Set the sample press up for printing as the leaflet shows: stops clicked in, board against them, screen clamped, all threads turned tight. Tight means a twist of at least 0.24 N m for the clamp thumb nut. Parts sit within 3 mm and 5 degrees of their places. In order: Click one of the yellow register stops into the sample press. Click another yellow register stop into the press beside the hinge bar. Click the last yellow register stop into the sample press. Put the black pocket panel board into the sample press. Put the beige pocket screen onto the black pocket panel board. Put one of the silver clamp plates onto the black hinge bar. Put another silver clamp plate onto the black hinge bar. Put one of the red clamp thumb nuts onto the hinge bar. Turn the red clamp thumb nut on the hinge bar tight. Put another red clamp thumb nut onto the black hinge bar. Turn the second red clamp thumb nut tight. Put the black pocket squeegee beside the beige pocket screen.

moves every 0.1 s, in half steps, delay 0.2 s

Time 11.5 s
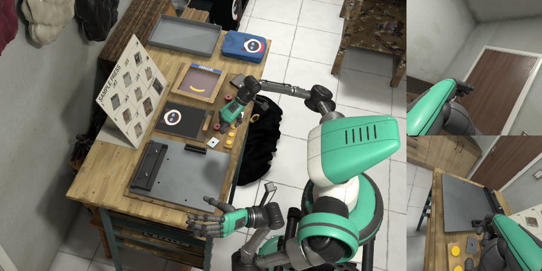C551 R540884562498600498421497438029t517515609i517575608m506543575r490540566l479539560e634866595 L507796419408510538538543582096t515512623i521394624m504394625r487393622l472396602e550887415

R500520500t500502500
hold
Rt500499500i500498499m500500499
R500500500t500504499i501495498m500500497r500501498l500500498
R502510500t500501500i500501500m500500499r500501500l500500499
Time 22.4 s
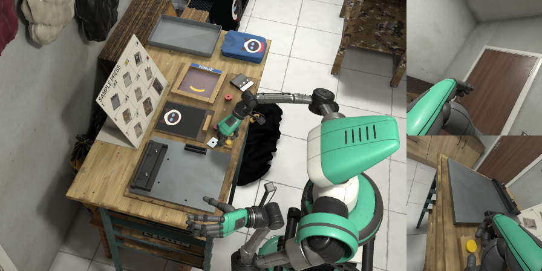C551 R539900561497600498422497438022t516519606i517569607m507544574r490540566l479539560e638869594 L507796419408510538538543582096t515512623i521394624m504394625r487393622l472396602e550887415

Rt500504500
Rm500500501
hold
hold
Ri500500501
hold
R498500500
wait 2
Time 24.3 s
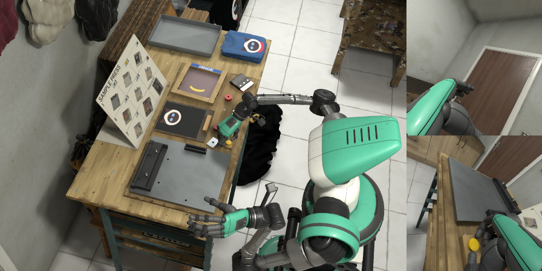C551 R539903561497600498422496438015t516525605i517567607m507543575r490540566l479539560e638870594 L508796418408510538538543582096t515512623i521394624m504394625r487393622l472396602e550887415

Rt501503502i500496501
Rt500498502i500496501
Rt501500501i500500501
Rt500503500i500498499m500500498r500500499l500500499
Rt501506499i501496498m500500497r500500497l501500497
Rt501504500i501496499r500500498l501500498
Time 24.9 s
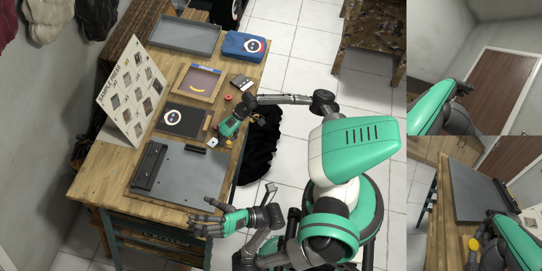C551 R539903561497600498422496438011t517526605i518561607m507543575r490540566l479539560e638870594 L508796418408510538538543582096t515512623i521394624m504394625r487393622l472396602e550887415

Rt500499500i500498500m500500501r500500501l500500501
Rt500497501i500499500m500500503
Rt500496501i500501500
Rt500496501m500500501
Rt499496501i499503501
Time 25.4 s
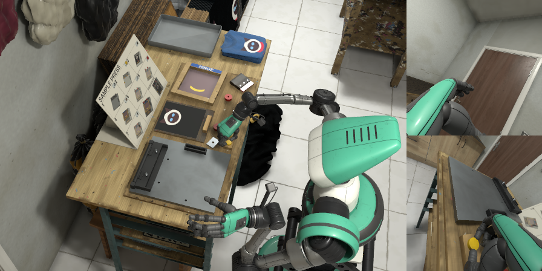C551 R539903561497600498422496438010t517527604i518562606m507543573r490540565l479539559e638870594 L508796419408510538538543582096t515512623i521394624m504394625r487393622l472396602e550887415

Rt499495501i499505501
Rt500495502i499506502
Rt500495502
Rt502494502i499504501
R502512502t501493503i499502502
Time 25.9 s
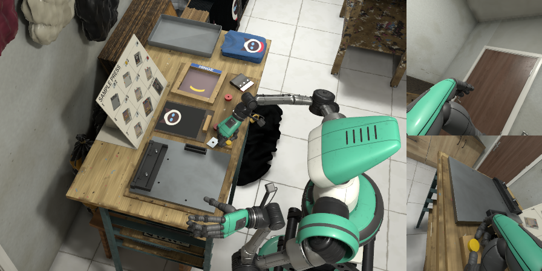C551 R539903561497600498422496438015t515524604i518565606m507543575r490540565l478539559e638870594 L507796418408510538538543582096t515512623i521394624m504394625r487393622l472396602e550887415

R502494502t501497502i500498500m500500499l501500499
R502474502t501500501i501495499m500500497r500500497l501500497
R500458502t501505499i501496498
R500456500t500502500i499505501m499500501r500500501l500500501
R500472498r500500502l500500502
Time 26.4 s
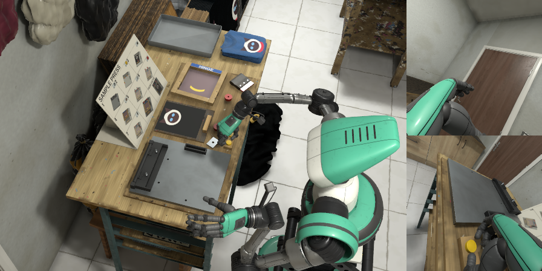C551 R539900561498600498422497438016t517523606i518564606m507543573r490540564l479539558e638870594 L507796419408510538538543582096t515512623i521394624m504394625r487393622l472396602e550887415

Rm500500502
Rr500500501l500500501
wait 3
R502500500
hold
hold
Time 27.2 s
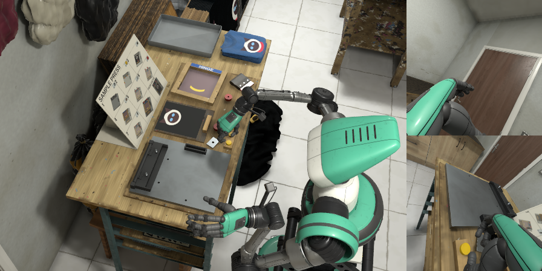C551 R539895561497600498422497438018t517524606i517570608m506543574r490540566l479539559e637869595 L507796419408510538538543582096t515512623i521394624m504394625r487393622l472396602e550887415

hold
R500524500
R500546500
R500548500
R500536500t500502500i500497500
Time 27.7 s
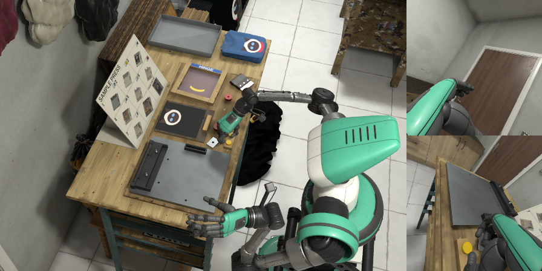C551 R539899561497600498422497438018t517524606i517570608m506543574r490540566l479539559e637869594 L507796419408510538538543582096t515512623i521394624m504394625r487393622l472396602e550887415

R500522500t501504500i501495500
Rt501504501
Ri500496501
Ri500496501
Rt501503502i500496501
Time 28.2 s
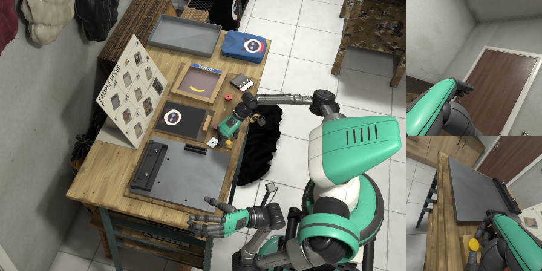C551 R539903561497600498422496438014t516525605i518566607m506543574r490540566l479539559e638870594 L508796418408510538538543582096t515512623i521394624m504394625r487393622l472396602e550887415

Rt500498502i500496501
Ri500496501
Rt501501501i500499500
Rt501505500i500498499m500500498r500500498l500500498
R502518500t501507499i501496498m500500497r500500497l501500497
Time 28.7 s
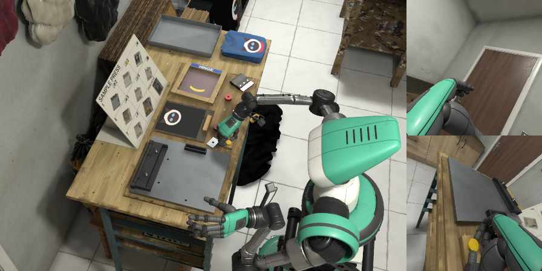C551 R539903561497600498422496438012t517525605i518561607m506543574r490540566l479539559e638870594 L507796418408510538538543582096t515512623i521394624m504394625r487393622l472396602e550887415

Rt501506499i501495498m500500497
Rt501504499i501495498
Rt500501500i500498500m500500501r500500501l500500501
Rt500498500i500499500m500500502
Rt500497500i500501500l499500501
Rt500497500i500502500
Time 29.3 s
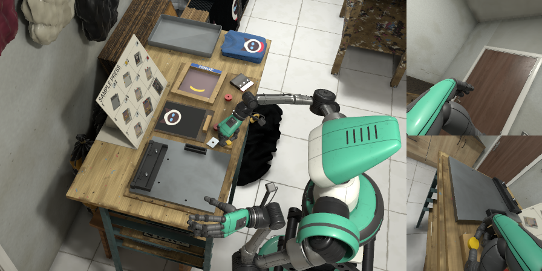C551 R540903561497600498422496438009t517529605i518563607m507543572r491540564l479539557e639870594 L508796419408510538538543582096t515512623i521394624m504394625r487393622l472396602e550887415

Rt500497501i500503501
Rt499495502i499505502
Ri499506502
Rt500495503i499506502
Rt501495503i499505502
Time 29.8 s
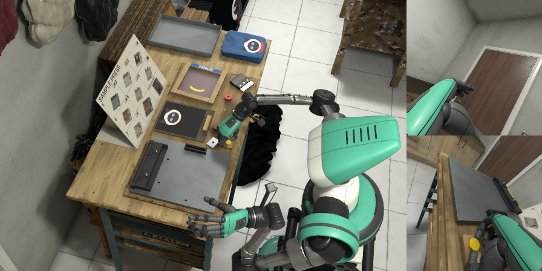C551 R539904561497600498422496438013t516526603i518563605m507543573r491540564l478539558e638870594 L508796418408510538538543582096t515512623i521394624m504394625r487393622l472396602e550887415

R500512502t501495503i499504502
R500494502t501494503
R500474502
R500458500
R500456500t500503500m500500501r500500501l501500501
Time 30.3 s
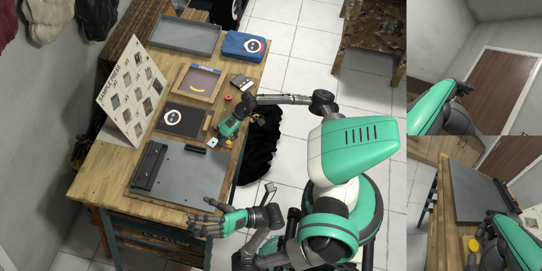C551 R539902561498600498422497438021t516521606i517570608m507543573r491540564l478539558e638870594 L507796419408510538538543582096t515512623i521394624m504394625r487393622l472396602e550887415

R502472500t500504499
Rr500500502
R500500500l500500501
hold
R500498500
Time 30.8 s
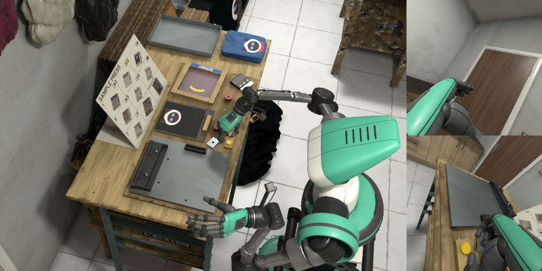C551 R539895561497600498422497438019t517523606i517570608m506543574r491540566l479539559e637869595 L507796419408510538538543582096t515512623i521394624m504394625r487393622l472396602e550887415

R504494500
R508490499
R506492500
hold
hold
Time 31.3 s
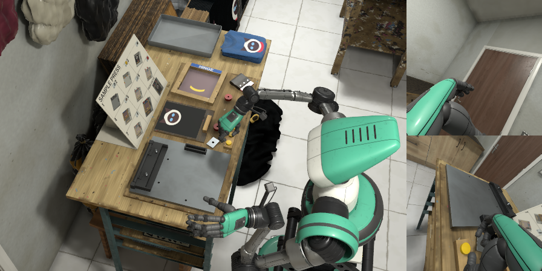C551 R540894561497600498422496438019t517523606i517570608m506543574r491540566l479539559e637868595 L507796419408510538538543582096t515512623i521394624m504394625r487393622l472396602e550887415

hold
R502524500
R502546500
R502550500
R500536500t500502501i500497500
R500520500t501504501i501495500
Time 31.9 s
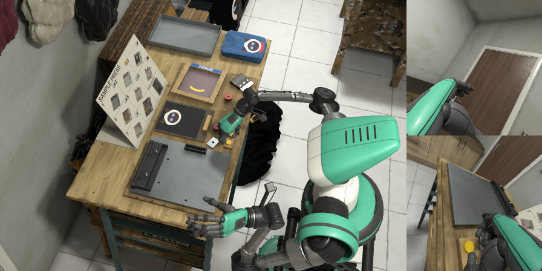C551 R540899561497600498422497438019t517523606i517570608m506543574r491540566l479539559e639868595 L507796419408510538538543582096t515512623i521394624m504394625r487393622l472396602e550887415

R500508500t501504500i501495500
Ri501495500
Rt501503500i500495500
Rt501503501i500495500
Ri500501500
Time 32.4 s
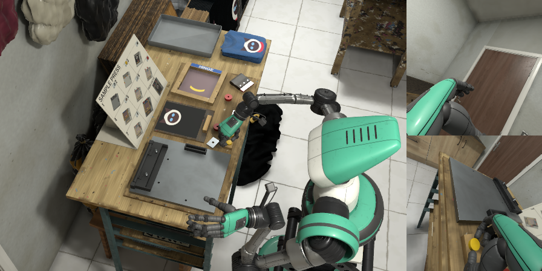C551 R540903561497600498422497438013t517526606i518565608m507543574r491540566l479539559e640869594 L507796419408510538538543582096t515512623i521394624m504394625r487393622l472396602e550887415

Rt500501500i500499499r500500499
Rt501503499i501496498m500500497r500500497l500501498
Rt500504498i501493497l501500497
R500506498m500500497r500500497l501501497
R500504498t500505499i501492498m500500497r500500497l501501497
